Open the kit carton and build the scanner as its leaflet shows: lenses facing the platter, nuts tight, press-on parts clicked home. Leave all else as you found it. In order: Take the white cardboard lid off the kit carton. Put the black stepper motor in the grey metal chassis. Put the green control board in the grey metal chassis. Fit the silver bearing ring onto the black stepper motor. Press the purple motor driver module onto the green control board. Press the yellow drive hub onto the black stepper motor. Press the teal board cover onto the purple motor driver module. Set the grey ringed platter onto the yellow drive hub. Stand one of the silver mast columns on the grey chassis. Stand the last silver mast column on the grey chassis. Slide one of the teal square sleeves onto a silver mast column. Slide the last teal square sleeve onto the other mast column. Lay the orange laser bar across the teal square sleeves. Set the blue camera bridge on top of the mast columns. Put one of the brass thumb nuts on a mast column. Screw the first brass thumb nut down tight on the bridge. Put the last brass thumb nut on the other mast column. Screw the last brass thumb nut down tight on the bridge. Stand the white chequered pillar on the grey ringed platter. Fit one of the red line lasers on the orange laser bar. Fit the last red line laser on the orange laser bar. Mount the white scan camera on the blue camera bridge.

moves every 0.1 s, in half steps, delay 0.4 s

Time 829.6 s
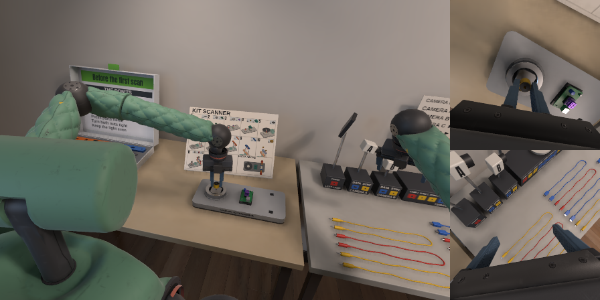C530 R650609409541588524571486431110e638609280 L500654439500600500600500505023e376573444

L497508499
L497508499
L497508499
L497510499
L497514499
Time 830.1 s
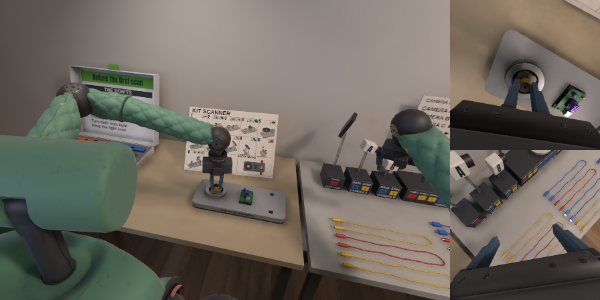C530 R650609409541588524571486431110e638609280 L500656439500600500600500505023e376574445

L497518499498500501500
L497518499
hold
hold
L497508499500500500515
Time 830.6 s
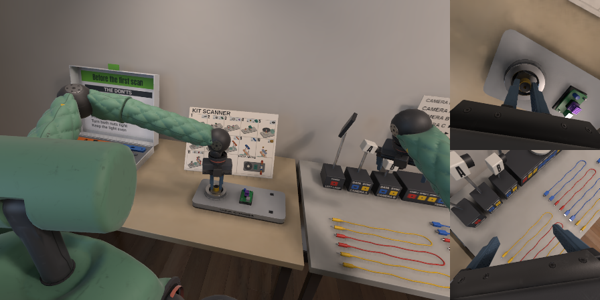C530 R649609409541588524571486431110e638609280 L500657439500600500600500505023e376575445

L497496499
L497474499e507490497
L493446499e498476492
L469432505500502500500e473476490
L442436518500504500500e449484491
L418458532500506500500e428500492
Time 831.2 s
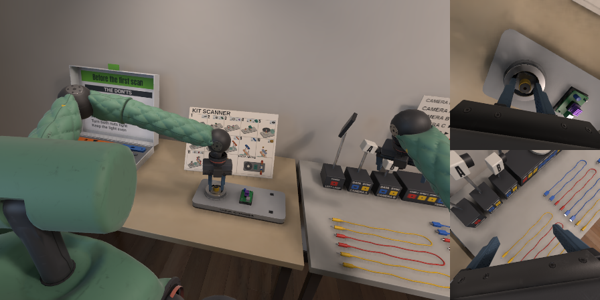C530 R650609409541588524571486431110e638609280 L500658439500600499600500505038e376576445

L405484538500506500500e419512491
L398498541500506500500e409520489
L397500539500506500500e412522486
L399500538500506500500e417522483
L401500538500506500500e423522481
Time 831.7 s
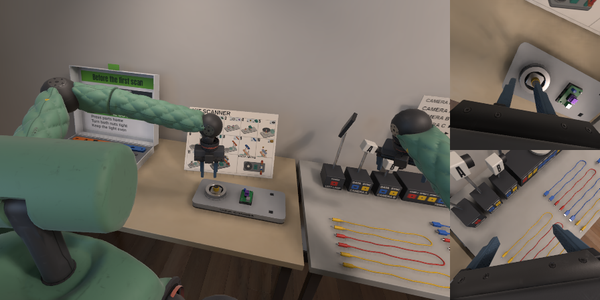C530 R649608409541588524571486431110e638609280 L489645443500600500600500503038e364570442

L399502538501506502500e419524478
L399504538501506502500e425524476
L401502538500506500500e428526474
L401500538500506500500e429524471
L397502539500506500500e430526469
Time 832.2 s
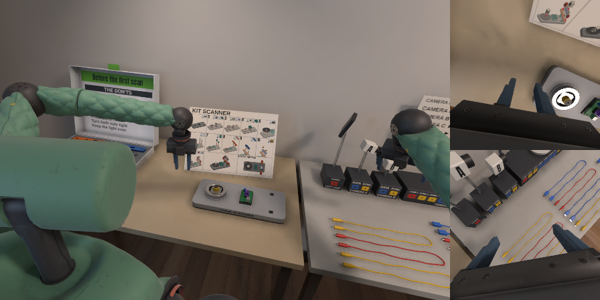C530 R650609409541588524571486431110e638609279 L462645454500600500600500497038e337574436

L401502538500504500500e436524468
L401502538501504502500e438526467
L397500539501506502500e442524465
L397502539500506500500e446524465
L399502538500506500500e448522465
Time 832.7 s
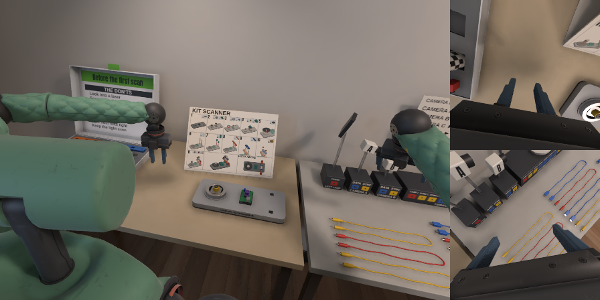C530 R649609409541588524571486431110e638609279 L432646466501600500600499491038e310582424

L397502539501506502500e454524467
L397502539501506502500e459524468
L400502540500506500500e461524469
L401502539e464522470
L410504533500504500500e474518477
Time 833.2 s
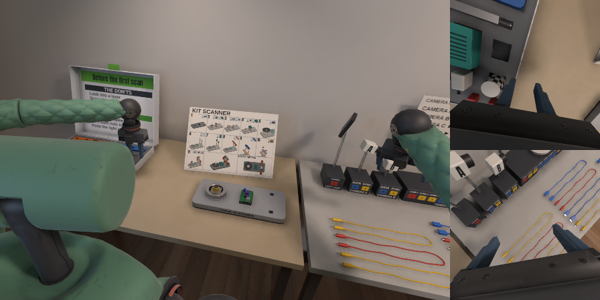C530 R649609409541588524571486431110e638609279 L405647477500600500599500485038e293588413

L426508526501504502500e481514482
L449514519503504501500
L472520511
L486514504
L496502500500500500500
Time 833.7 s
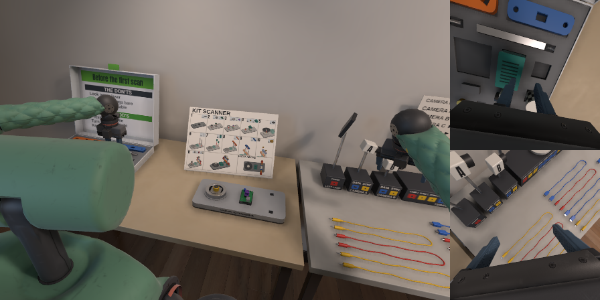C530 R649609409541588524571486431110e638609279 L380649487500600499598499481038e283593403

hold
hold
hold
hold
L499498498
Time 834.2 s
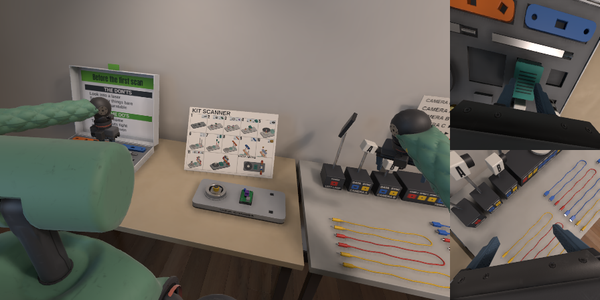C530 R649609409541588524571486431110e638609279 L374652489500600500598500479038e282595402

hold
hold
hold
L499498498500500500531
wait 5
L496506497
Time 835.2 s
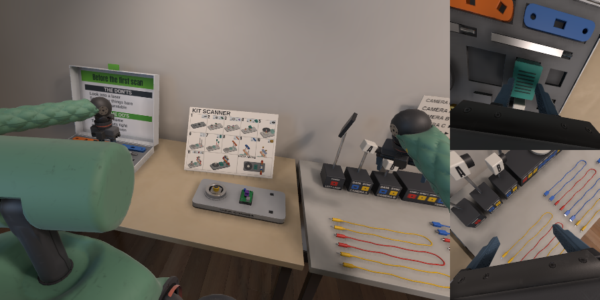C530 R650609409541588524571486431110e638609279 L375652489500600500598500479065e282595402

L496516497
L497522499
L497520499
L497516499
L497514499
L499510498
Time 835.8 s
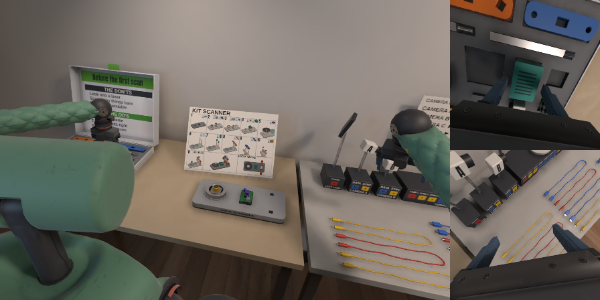C530 R649609409541588524571486431110e638609279 L375655489500600500598500479069e282596402

hold
hold
hold
L497498499500500500479
hold
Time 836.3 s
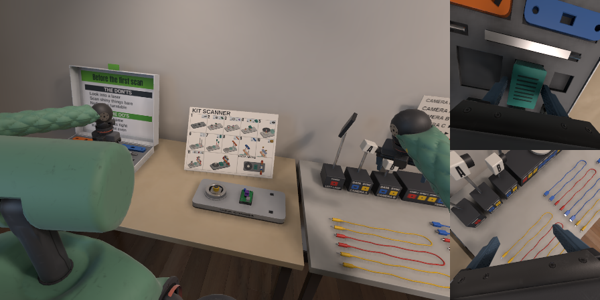C530 R649609409541588524571486431110e638609279 L375659489500600500598500479069e282598403

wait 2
L496488497
L496470497e506484504
L516452497500500500490
L547438496
L577446495
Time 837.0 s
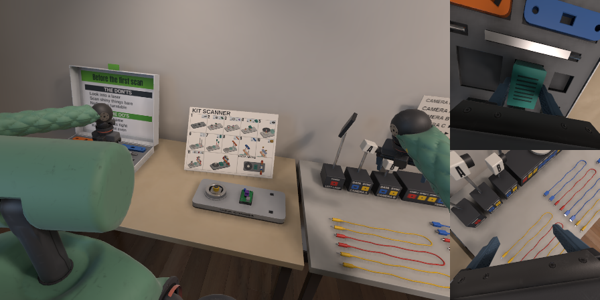C530 R650609409541588524571486431110e638609279 L375659489500600500598500479055e282597403

L596466493e561470555
L606484490e566472557
L609488489e572478559
L605492484e569482554
L606490477e573480552
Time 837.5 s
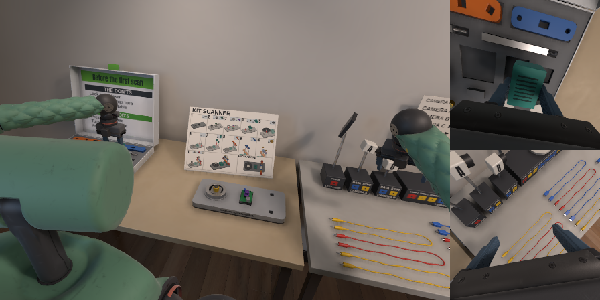C530 R650609409541588524571486431110e638609279 L387646488500600500598500479055e290590410

L604488472e574482549
L604488467e575482547
L601490462e576484544
L600490458e579480541
L600490454e579482538
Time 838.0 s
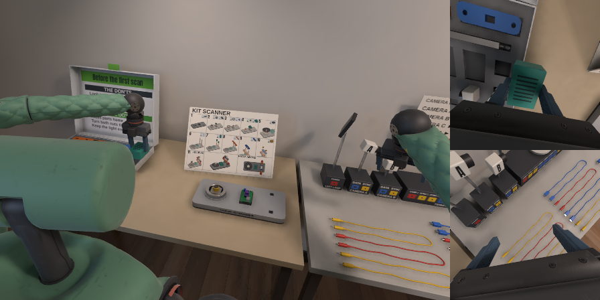C530 R649609409541588524571486431110e638609279 L416644484499600500598501479055e308583423

L601490451e581484537
L598490450e585486535
L596488451e583486532
L596490451e589486529
L594490452e592488528
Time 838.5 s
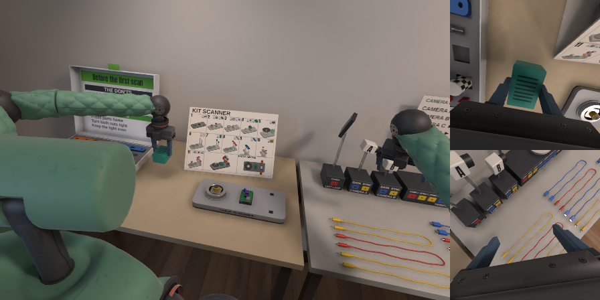C530 R650609409541588524571486431110e638609279 L445642474499600500598501479055e328577433

L598488450e598488525
L598488450e601488522
L596490451e601490519
L600490449e602492516
L596490451e603494512
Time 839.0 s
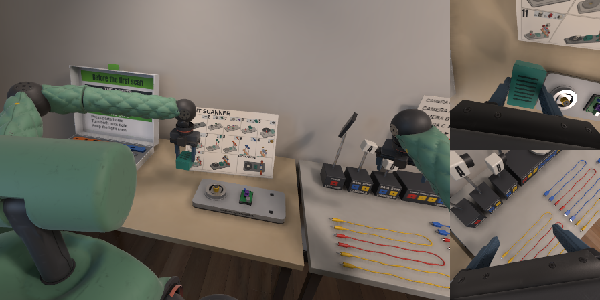C530 R650609409541588524571486431110e638609279 L472640461499600500598501479055e350572440

L597490448e605496508
L596488451e605496504
L598490450e608498500
L596498451e609504498
L595512449e608510496
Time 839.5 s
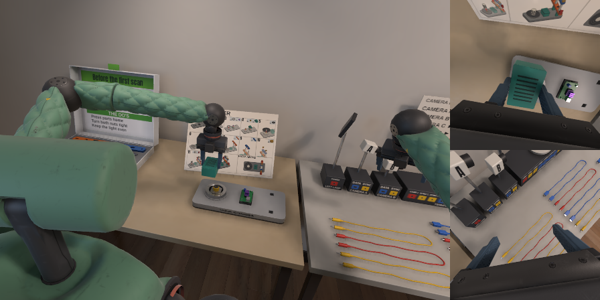C530 R650609409541588524571486431110e638609280 L499638448499600500598501479055e376568442

L574530461
L550550475
L521554488
L504544494
L497524499
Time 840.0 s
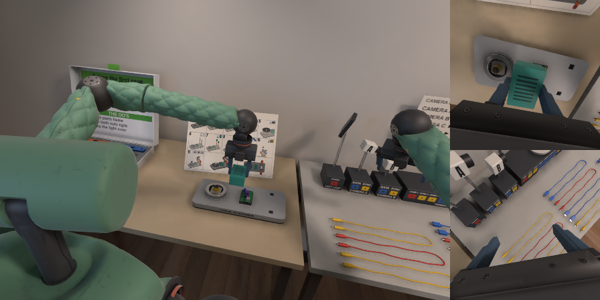C530 R650609409541588524571486431110e638609280 L523638436499600500598501479055e397567441

hold
hold
hold
hold
hold
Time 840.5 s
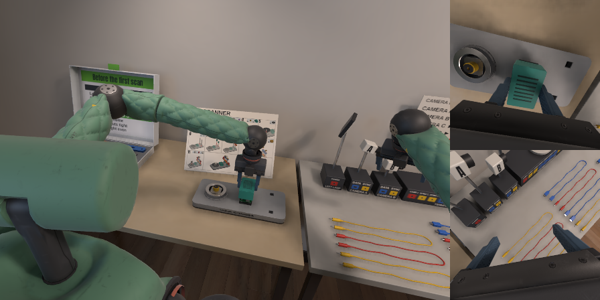C530 R649609409541588524571486431110e638609280 L530650433500600500598500479055e406573443

hold
L495496498
hold
hold
hold
L499498498
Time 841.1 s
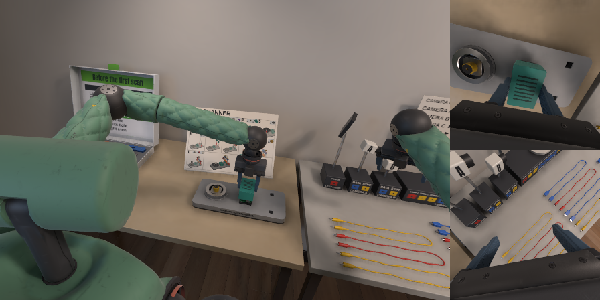C530 R650609409541588524571486431110e638609280 L530651433500600500598500479055e405573443

L499500498502498499500e515506500
L499502498e513504499
L499504498e513508500
L497508499e512514503
L497508499e512514503
L497508499
L499508498
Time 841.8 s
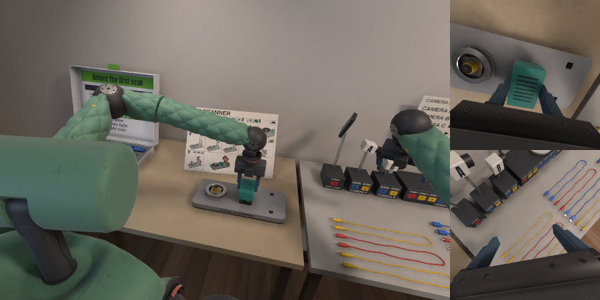C530 R650609409541588524571486431110e638609280 L530651433500600501598500480055e406573443

L498508496
L496508497
L497508499
L498508501
L497508499
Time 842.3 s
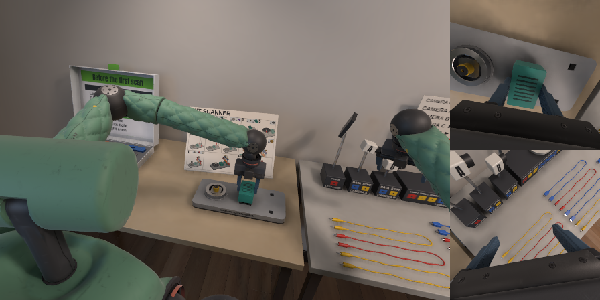C530 R650609409541588524571486431110e638609280 L530654433500600501598500480055e406574443

L497508499
L497510499
L497516499
L497518499
hold
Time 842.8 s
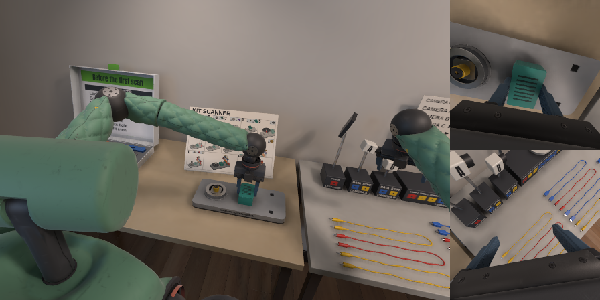C530 R649609409541588524571486431110e638609280 L530657433500600501598500480055e406575444

hold
L496508497500500500514
L496496497
L496474497e507492497
L495446498e503478492
L488418499500502500500e493470490
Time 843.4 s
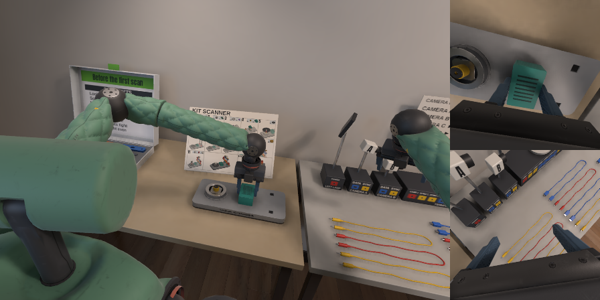C530 R649609409541588524571486431110e638609280 L530657433500600500598500480055e407576444

L475406503500504500500e481470491
L444426513500506500500e451478499
L413458521500506500500e424492507
L396484528500506500500e409506509
L392498528500508500500e407514508
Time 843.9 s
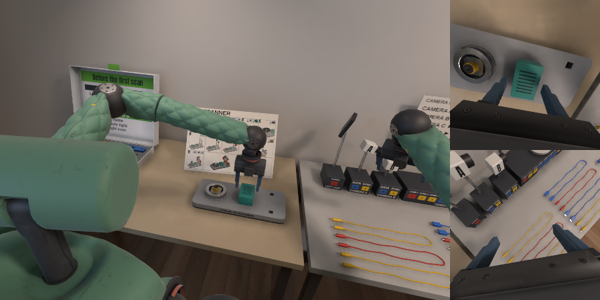C530 R650609409541588524571486431110e638609280 L530648433500600500598500479069e405571442

L393504526500508500500e408518506
L395504525500508500500e408518501
L393506526498508501500e408520497
L392506528498506501500e406522493
L392504528501506502500e407522490
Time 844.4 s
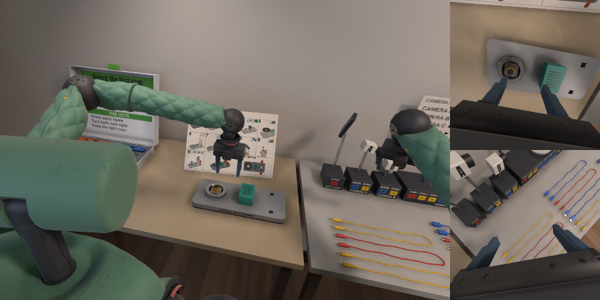C530 R649609409541588524571486431110e638609280 L507638439500600501596500473069e381567442

L392506528501508502500e410524487
L391506527500508500500e410526482
L393506526500508500500e410526478
L395504527500508500500e416526475
L394504527500506500500e418528472
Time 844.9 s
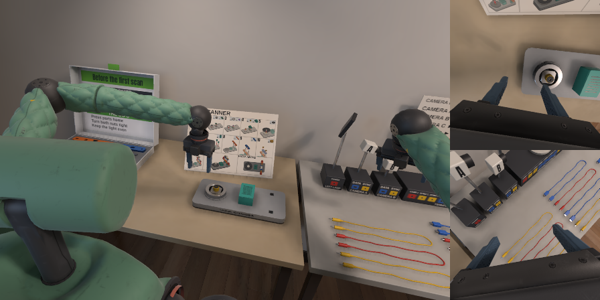C530 R649609409541588524571486431110e638609280 L476640447500600501594500466069e347572439

L393506526499506503500e419528469
L391506527499508503500e420528465
L395504527500508500500e425526462
L392504528500508500500e421530458
L389506527500506500500e427532457
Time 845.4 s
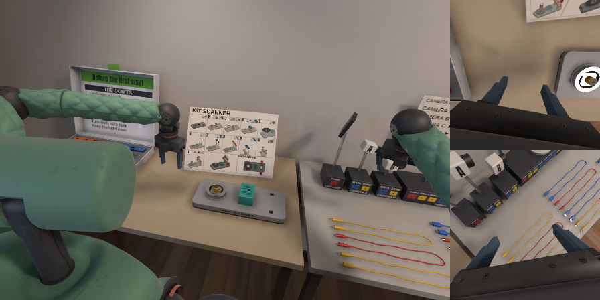C530 R649609409541588524571486431110e638609279 L451642454501600500592499460069e325577432

L393508526500506500500e433530456
L394506527501508502500e437528454
L392506528501508502500e441532455
L393506526500508500500e445528453
L393506526500506500500
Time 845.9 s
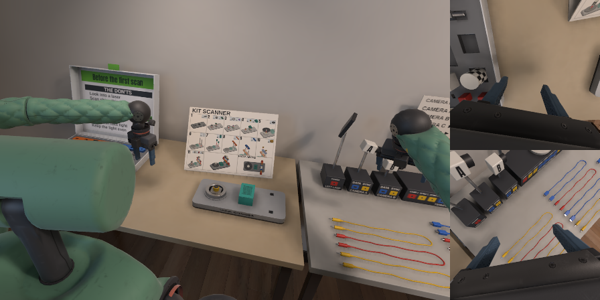C530 R649609409541588524571486431110e638609279 L421644461501600500589499454069e302585419

L394504527501506502500
L394506527501508502500
L391506527500508500500e458524453
L391506527500506500500e464518455
L394504527500506500500
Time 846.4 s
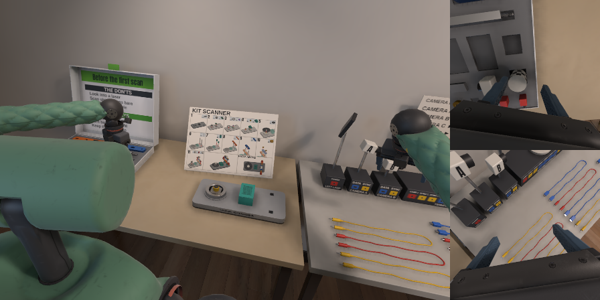C530 R649609409541588524571486431110e638609279 L393646469501600500585499448069e284592404

L394506527501508502500
L394506527501508502500
L391508527500508500500
L394506527500506500500e483512473
L395506527501506502500e487506477
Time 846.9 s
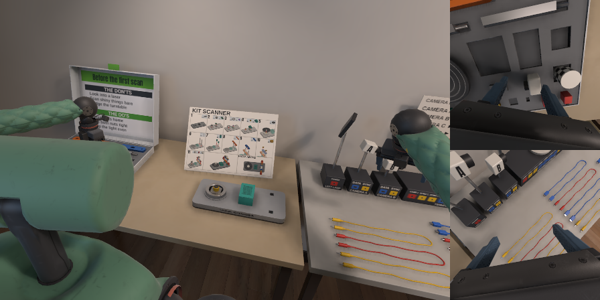C530 R649609409541588524571486431110e638609279 L361648477501600500581499441069e270601387

L409506523501506502500
L424510518501506502500
L449516513
L471522505500502500500
L489514501
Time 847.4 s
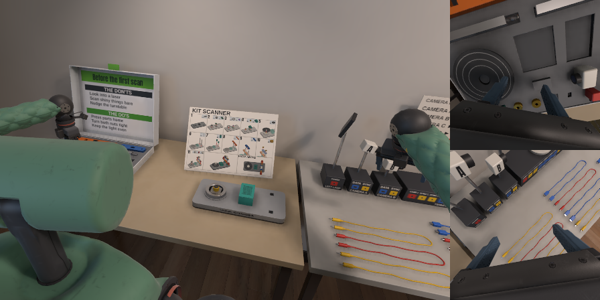C530 R649609409541588524571486431110e638610280 L333651484501600499577499436069e264606378

hold
hold
hold
L499498498
hold
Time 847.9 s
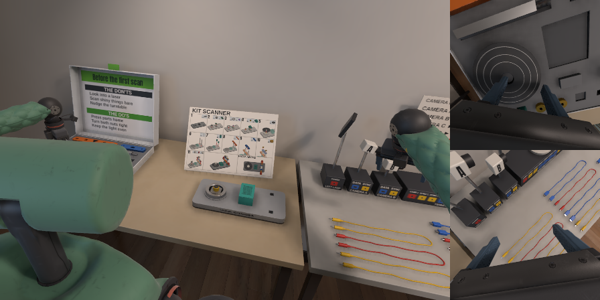C530 R649609409541588524571486431110e638610280 L323655487501600499575499434069e263608376

L501498497
hold
L501498497
hold
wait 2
L500498500502502499500
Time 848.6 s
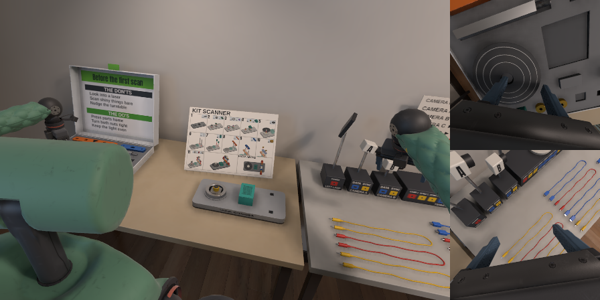C530 R649609409541588524571486431110e638610280 L323655487500600499575499434069e263608376

L500500500
L499502498
L499506498
L499506498
L499506498
L501506497
L501506497
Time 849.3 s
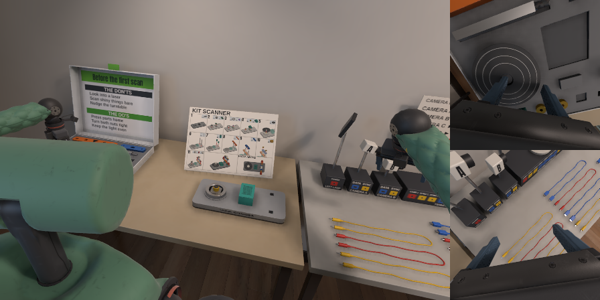C530 R649609409541588524571486431110e638610280 L324656487501600500574500433069e263608376

L499502498
hold
L499498498
hold
L499498498501500502484
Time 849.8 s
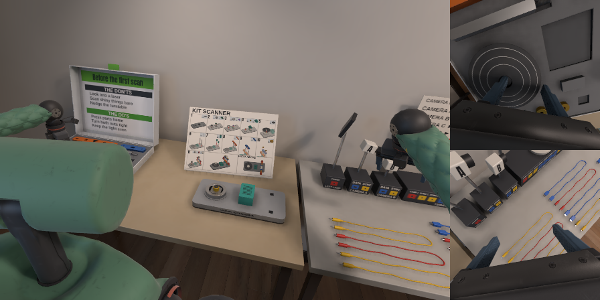C530 R649609409541588524571486431110e638610280 L324658487501600500575500433069e263608376

hold
L499498498500500500500
hold
L499494498
L499478498
L506460495500504500500
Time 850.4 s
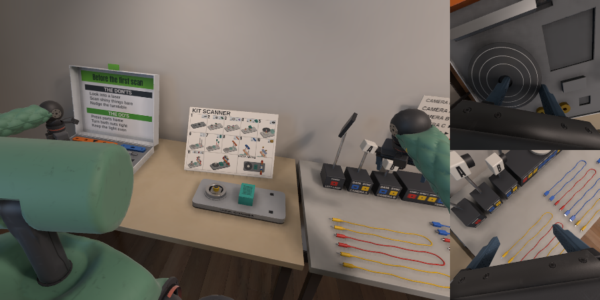C530 R649609409541588524571486431110e638610280 L324658487500600500575500433061e263608376

L535448486500518500500
L567444478500530500500e514478525
L590460471500536500500e520474533
L600482469500536500500e521478535
L604496467500536500500e526482541
L605496464500536500500e527484543
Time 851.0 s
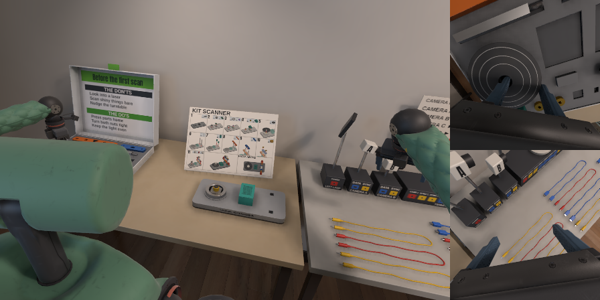C530 R649608409541588524571486431110e638610280 L327652486500600500571500429061e263607377

L605496464500538500500e531482547
L601498466500536500490e534482550
L601498466500536500500e537478551
L605498464499538498500e544478557
L605494464499538498500e547478558
